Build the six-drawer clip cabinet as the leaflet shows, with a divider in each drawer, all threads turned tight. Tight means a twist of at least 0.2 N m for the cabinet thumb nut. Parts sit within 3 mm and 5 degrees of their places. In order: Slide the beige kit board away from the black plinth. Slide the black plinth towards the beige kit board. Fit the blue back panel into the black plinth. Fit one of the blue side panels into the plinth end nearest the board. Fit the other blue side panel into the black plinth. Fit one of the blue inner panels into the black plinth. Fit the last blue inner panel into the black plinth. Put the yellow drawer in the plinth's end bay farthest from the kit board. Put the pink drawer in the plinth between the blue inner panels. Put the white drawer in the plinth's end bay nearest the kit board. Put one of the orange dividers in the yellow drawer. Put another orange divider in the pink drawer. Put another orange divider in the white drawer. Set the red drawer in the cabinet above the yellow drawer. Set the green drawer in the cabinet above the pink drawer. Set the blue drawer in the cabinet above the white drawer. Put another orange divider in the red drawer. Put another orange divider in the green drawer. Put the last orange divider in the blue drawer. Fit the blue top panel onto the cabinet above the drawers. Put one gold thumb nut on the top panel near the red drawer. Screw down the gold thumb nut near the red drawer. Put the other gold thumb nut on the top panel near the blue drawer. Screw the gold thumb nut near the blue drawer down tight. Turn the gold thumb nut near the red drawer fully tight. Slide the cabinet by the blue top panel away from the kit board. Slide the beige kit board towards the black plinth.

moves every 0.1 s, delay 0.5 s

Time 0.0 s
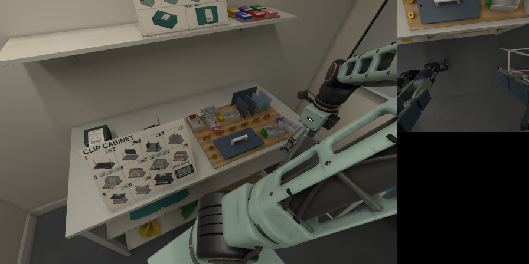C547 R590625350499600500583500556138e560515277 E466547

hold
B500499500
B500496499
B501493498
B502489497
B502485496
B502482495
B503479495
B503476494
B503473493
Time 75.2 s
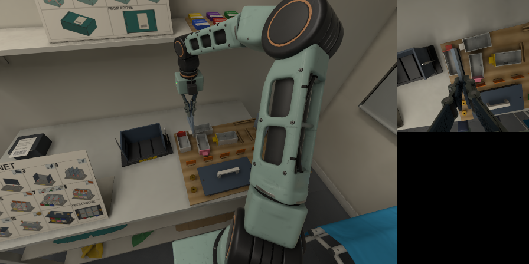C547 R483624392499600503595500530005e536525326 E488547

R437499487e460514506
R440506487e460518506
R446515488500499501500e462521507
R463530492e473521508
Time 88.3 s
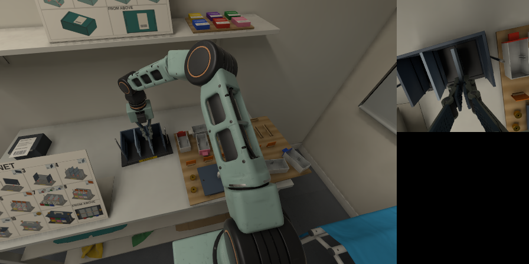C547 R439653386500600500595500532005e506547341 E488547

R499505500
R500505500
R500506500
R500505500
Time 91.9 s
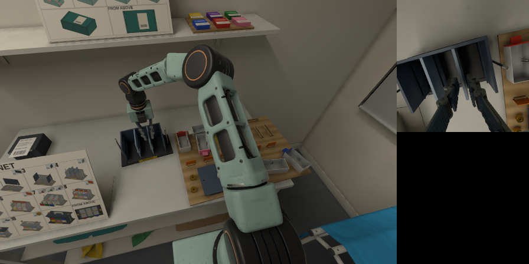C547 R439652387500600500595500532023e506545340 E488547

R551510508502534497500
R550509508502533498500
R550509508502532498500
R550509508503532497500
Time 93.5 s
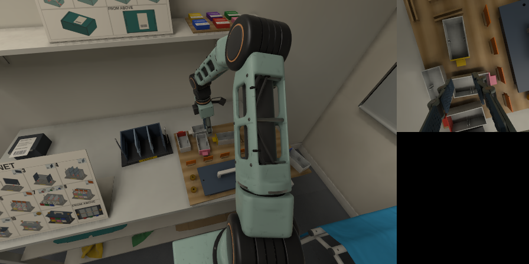C547 R513661399515599502519499402044e525535335 E488547

R505506501
R510513502
R510518502500501500500
R507519502e505511508
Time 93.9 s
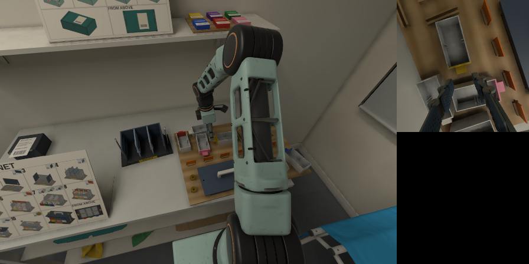C547 R514666399515599502517499401044e524537337 E488547

R505518501
R504516501
R502510500
R500504500501500500500
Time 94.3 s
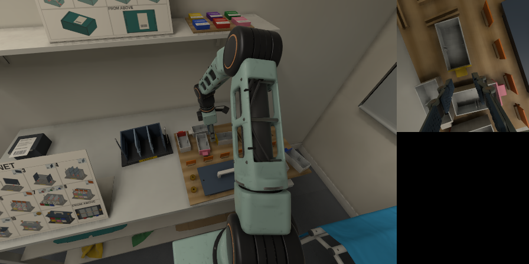C547 R517671400515599502516499401044e525539339 E488547

hold
hold
hold
R500500500500500500460
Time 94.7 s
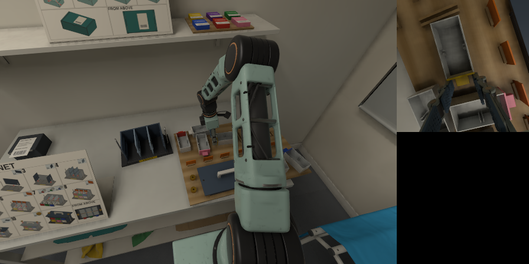C547 R519677400515599501516499401044e526544342 E488547

R500500500500500500460
R500500500500500500460
R500500500500500500468
hold
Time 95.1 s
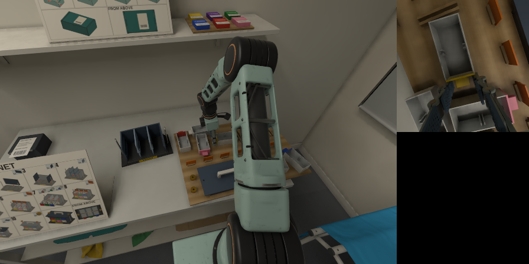C547 R519678400515599502516500401044e526543342 E488547

hold
hold
hold
R500488500
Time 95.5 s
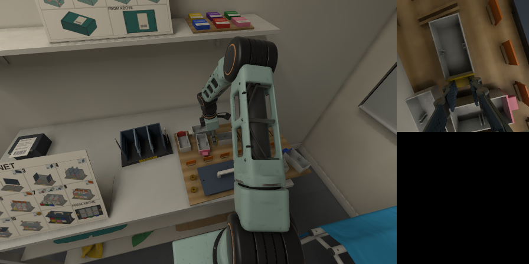C547 R519678400515599502516500401026e526543342 E488547

R499475498500499500500
R492463493499495501500
R482458485498489501500
R469464475498481501500e500471476
R458476466498474502500
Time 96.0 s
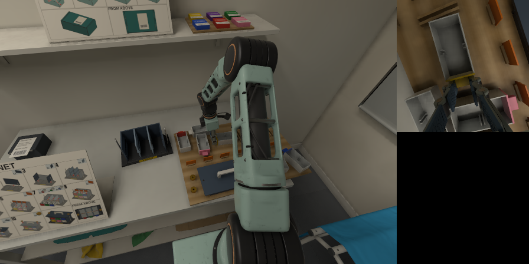C547 R519676400515599502516500401026e526542341 E488547

R454483462498471502500
R453485461498471502500
R452486461498470502500
R452486460498470502500
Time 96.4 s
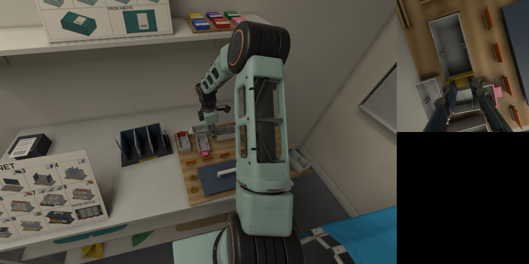C547 R513661396514599503528499404026e527530332 E488547

R453486461499471501500e494489484
R452486461499470501500
R453486462500471501500
R452485461500470502500
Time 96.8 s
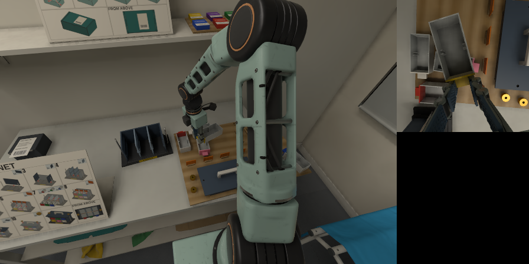C547 R491653377508599507571499429026e523521322 E488547

R452485460501470501500
R452487461501471501500
R453491463502471500500e487500497
R454497465502472500500
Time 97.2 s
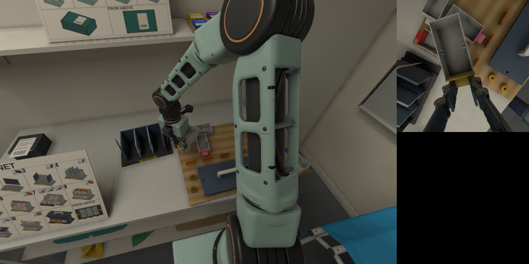C547 R473647362504600509592500461026e519516314 E488547

R460513473502476501500
R466528482501480501500
R478538493501488500500
R487543502501494501500
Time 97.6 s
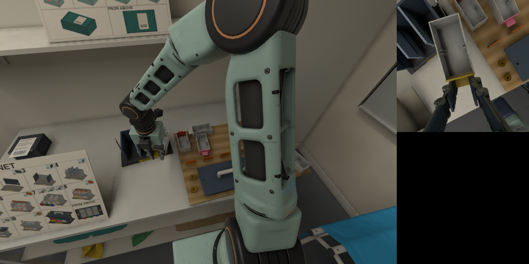C547 R452641345498599511600501506026e513514310 E488547

R494544506
R497542508e480524517
R499534507
R499527505
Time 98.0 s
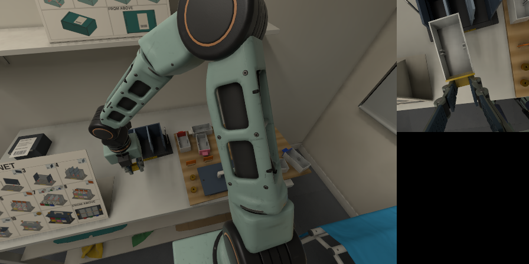C547 R436649335494599512592500539026e502521316 E488547

R500513503
hold
R501499501
hold
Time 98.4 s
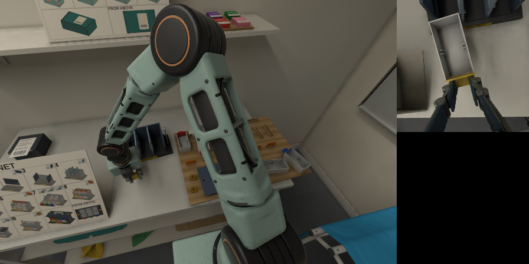C547 R433667337493599513591501542026e493531323 E488547

hold
R500500500
R500501501
R499502503
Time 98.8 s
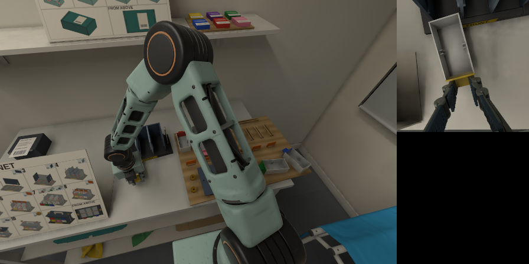C547 R433672338493599513591501542026e491533324 E488547

R499503504
R499504504499500499500
R499503505
R498501505500500500500
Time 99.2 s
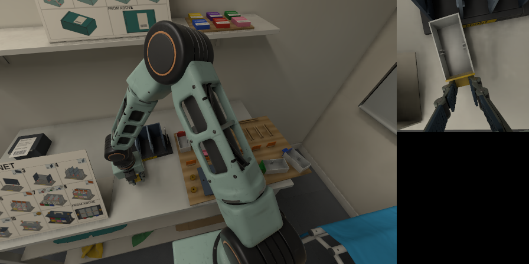C547 R433672338493599513591501541026e491533324 E488547

R499500504
R500500503
R500500504
R499500504500501500500
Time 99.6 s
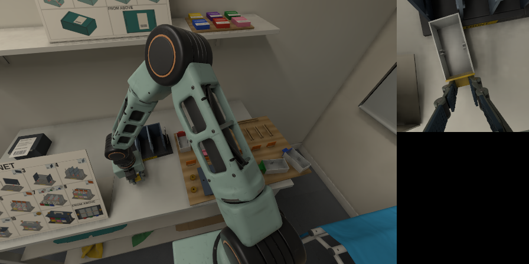C547 R432674340494599512591501541026e491535326 E488547

R497500504500502500500
R496500504500502500500
R497500504500502500500
hold
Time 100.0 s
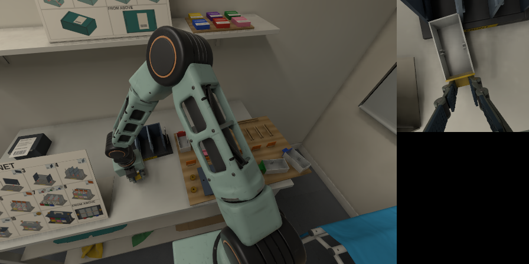C547 R432674342494599512591501542026e491535327 E488547

hold
hold
R494500507500504500500
R487500516500507500500
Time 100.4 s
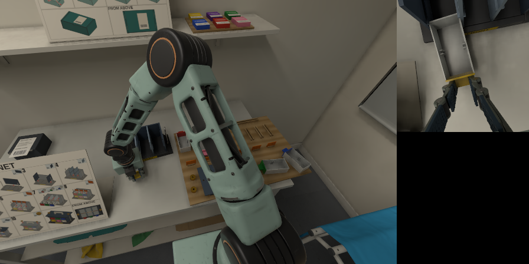C547 R431674343494599512592501539026e491536327 E488547

R485500524500506500500
R486500529501504501500
R488501532
R488500533e502518515
R490500529e502517513
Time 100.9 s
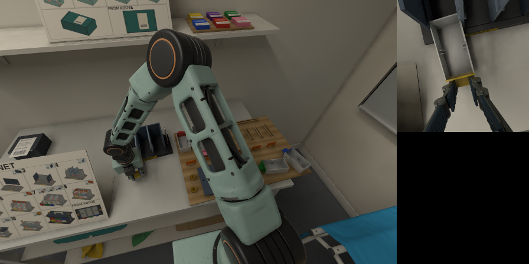C547 R428674347495599513594500534026e489538329 E488547

R492501524
R496500513
R499500504
hold
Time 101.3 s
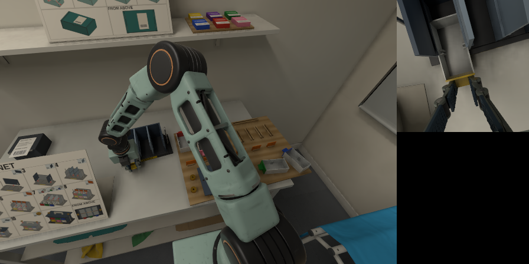C547 R422674360495599513595501531026e489546334 E488547

hold
R500500500500500500510
hold
hold
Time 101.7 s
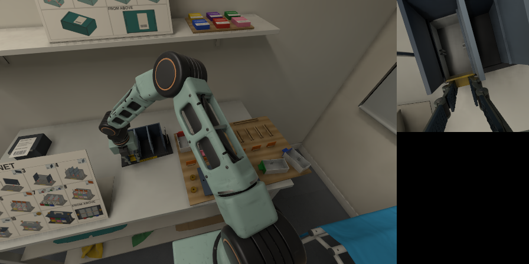C547 R420674366495599514595501531026e489549336 E488547

hold
hold
hold
R502491494
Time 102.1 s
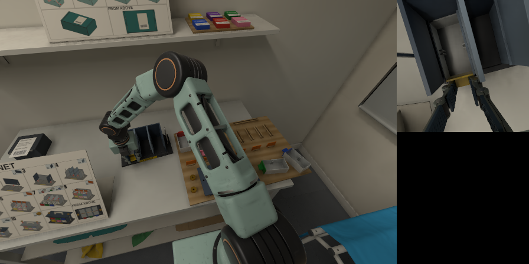C547 R420674366494599514595501531036e489549336 E488547

R505480489500500500508
R513467492
R524462499500501499500
R540473504500502499500
R555489507499503500500e538478496
R562499508499503500500e541482498
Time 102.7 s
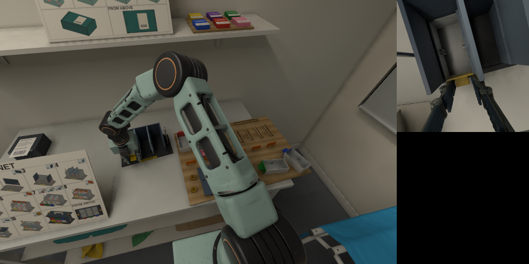C547 R421670364494599514595501531036e491545334 E488547

R562501508500503499500e537484495
R562501507500503499500
R561500507499503499500
R564501508499504499500
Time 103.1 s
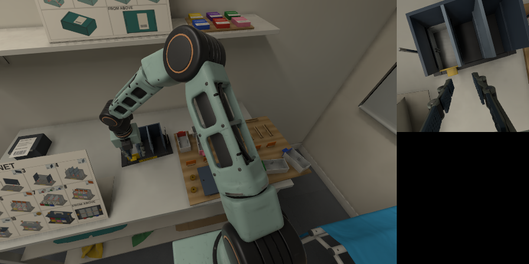C547 R434659365495599515596501530044e504533330 E488547

R562501508500503500500
R562501508500503499500e535492491
R561501507500503499500e535495492
R557503507500503499500e531497492
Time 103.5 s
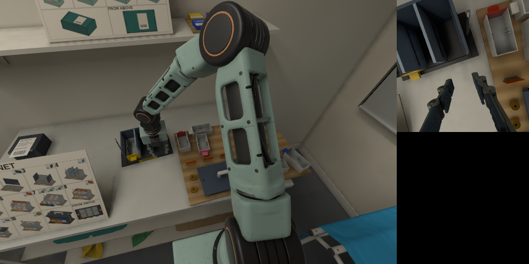C547 R465659368496599514597501525044e520526327 E488547

R552507506500503499500
R535514504
R516518502
R504513501
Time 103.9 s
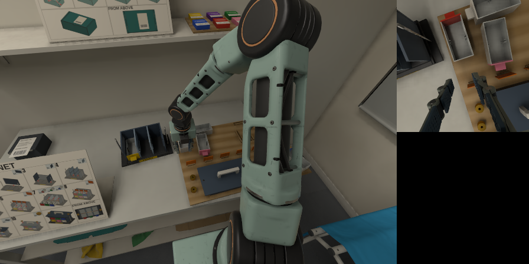C547 R491660372496599515598501520044e535522323 E488547

hold
hold
hold
R500507501500501500500
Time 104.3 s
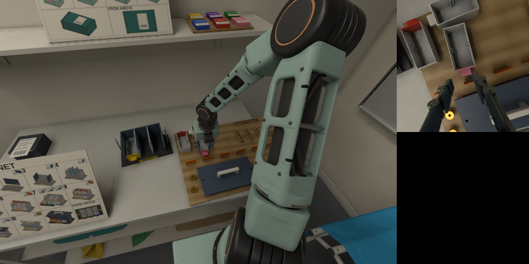C547 R507665373497599515598501518044e542524323 E488547

R500514503
R499518504
R499518503
R500517502
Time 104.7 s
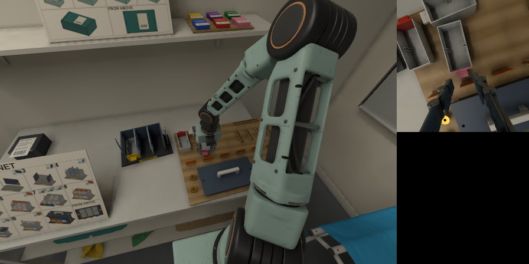C547 R507666373497599515598500518044e541525324 E488547

R500515502
R500508502
hold
hold
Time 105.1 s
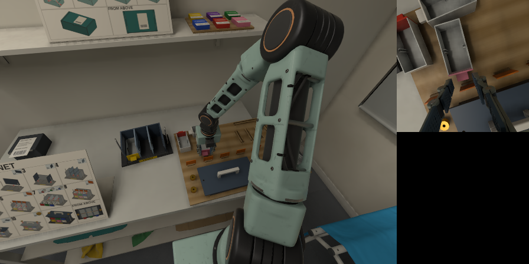C547 R507673375497599515599500517044e539529329 E488547

R500500500500500500460
R500500500500500500460
R500500500500500500460
R500500500500500500466
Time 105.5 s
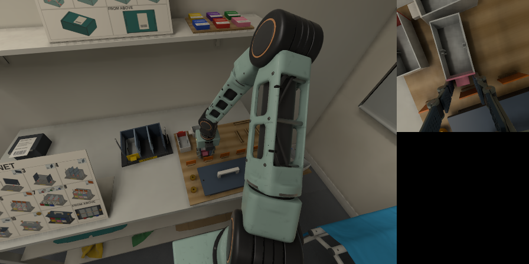C547 R507677375497599515599500517044e537531331 E488547

hold
hold
hold
hold
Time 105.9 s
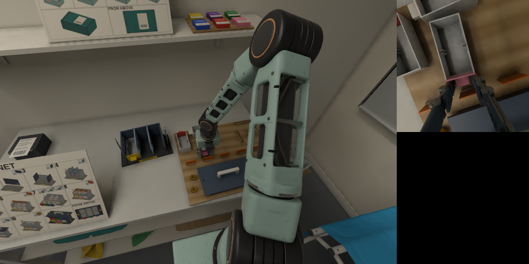C547 R507677375497599515599500517028e537531331 E488547

R500488500
R498475499
R491462493500499500500e512479476
R482455487500498500500
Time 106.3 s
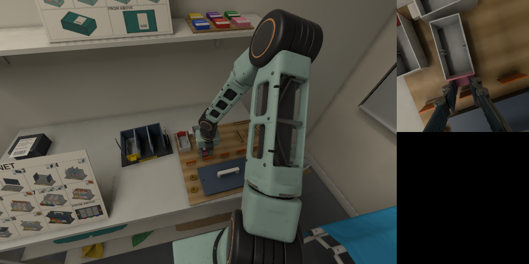C547 R507677375497599515599500517026e537531331 E488547

R468460479500496500500
R456469471499494500500
R450476467499493500500
R449477465499493500500e481487483
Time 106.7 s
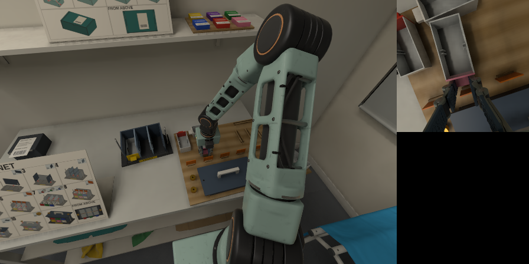C547 R506670375497599515599500517026e540525325 E488547

R449478465499493500500e483489485
R450478466499493500500e482491487
R449481466499493501500e481494490
R450487468499494501500e480498496
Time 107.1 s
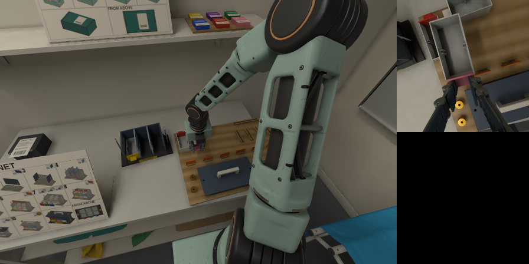C547 R492654365497599515597500523026e533516314 E488547

R454503475500494501500e476507509
R460521482500495501500
R473536493499497501500
R484543501500498501500
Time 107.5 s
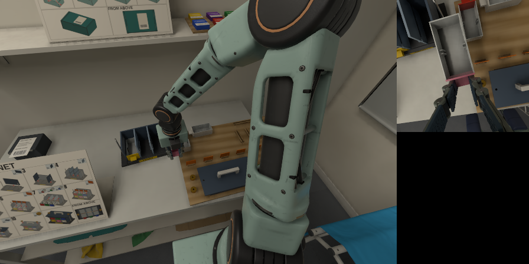C547 R467643348496599514594499535026e525512308 E488547

R493544506
R497542508
R499535508
R500527506e486517512
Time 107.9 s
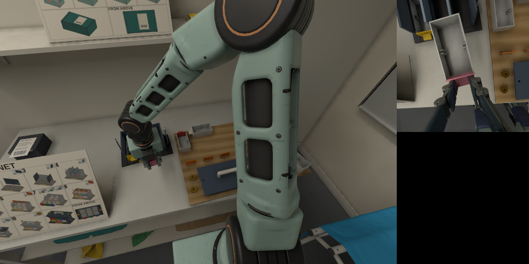C547 R450651340495599512591500541026e513518315 E488547

R500514503
hold
hold
R500500500
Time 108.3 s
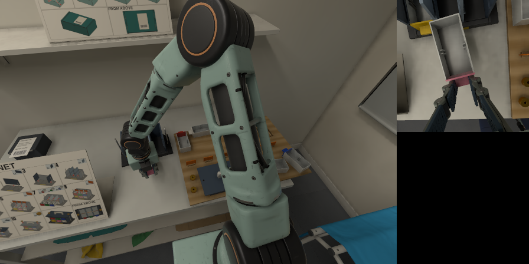C547 R448667342494599512591500542026e502527324 E488547

hold
R500502502
R500503503
R499504504
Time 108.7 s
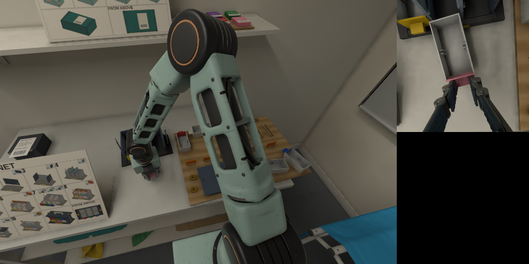C547 R448672343494599513591500542026e501529326 E488547

R499503505
R499501505
R499500505
R500500505
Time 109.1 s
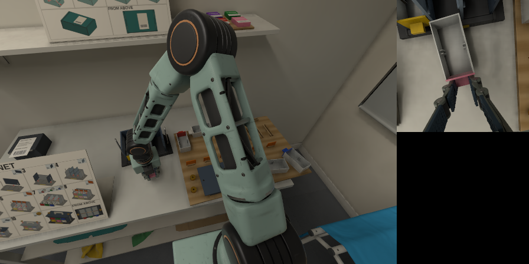C547 R448673344494599513591500542026e500530326 E488547

R500500504
R499500504
R498500504500501499500
R497500504500502500500
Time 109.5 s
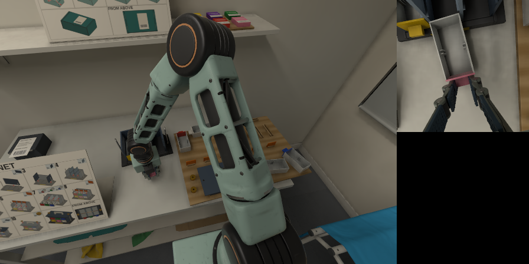C547 R447674346494599513591500542026e500531328 E488547

R497500504500502500500
hold
hold
R500500500
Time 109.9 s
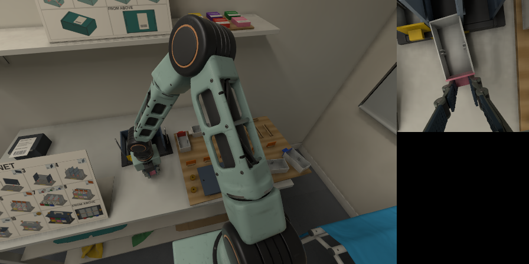C547 R447674348494599513591500542026e501532328 E488547

hold
R498500503500502500500
R491500510500505500500
R486500518500507500500
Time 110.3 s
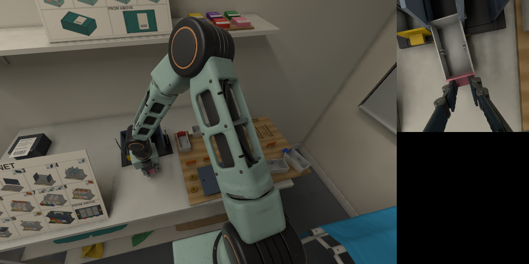C547 R446674349494599513592500540026e500533329 E488547

R486500525500505500500
R487500530500503500500
R487500533
R489501531501500501500e503516513
R491501528e503515512
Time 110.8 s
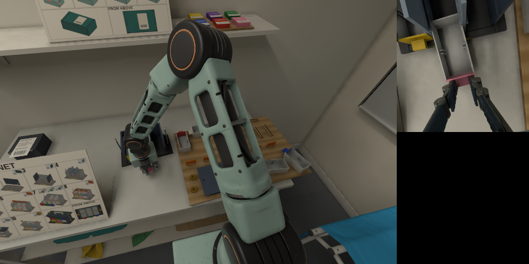C547 R443674353496599513594500534026e499535330 E488547

R493501520e501511508
R496501510
hold
hold
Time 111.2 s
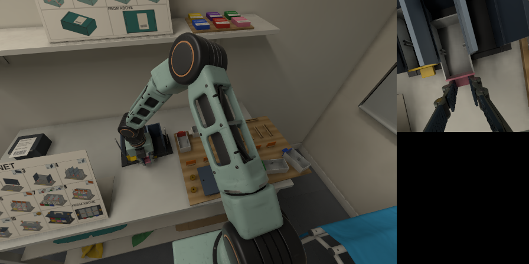C547 R437674368496599513595500532026e499542336 E488547

R500500500500500500510
hold
hold
hold
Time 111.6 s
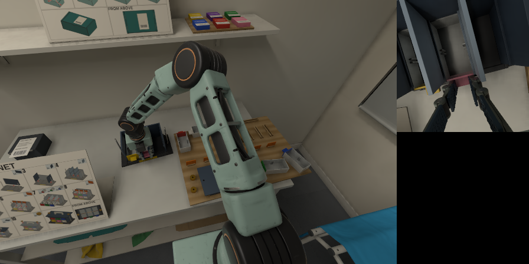C547 R435674372495599514595500532026e500546338 E488547

hold
hold
R502490494
R504478489
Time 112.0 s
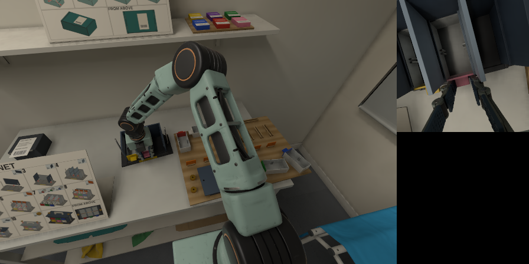C547 R435674371495599514595500532036e500546338 E488547

R506460493500503500500
R508448503499507500508
R516447515498515500500e523477487
R524455524497524500500e521484491
R530471529497530500500e516491496
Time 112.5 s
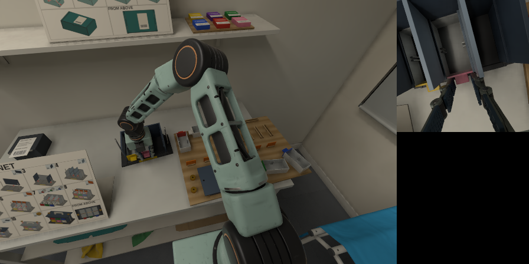C547 R436670369495599514595500532036e501541336 E488547

R533485532498533500500e510498501
R535494534498535500500
R534496533498534499500
R535496533499534499500
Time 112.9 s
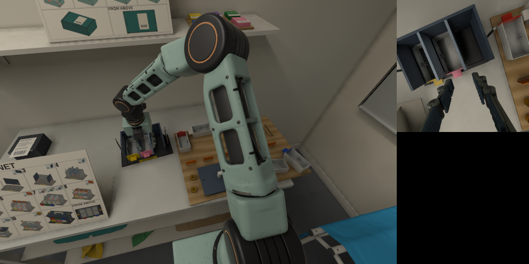C547 R443648374498599513599501511044e509531330 E488547

R535497532500534499500
R534497532501534498500
R533499532502533497500e500512510
R533509532502532497500
